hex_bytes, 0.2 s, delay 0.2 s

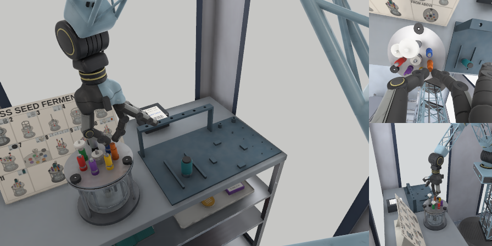R -211 436 551, 3 100 1, 82 -3 57, 3, tips 0 -15 176, 30 121 160, 0 12 178, -30 125 157. Camera 690, -1 58 82, 100 1 0

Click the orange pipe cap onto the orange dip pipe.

8037FB849800800800FFF80084C7CE8007EC8138007587AA8007ED80C
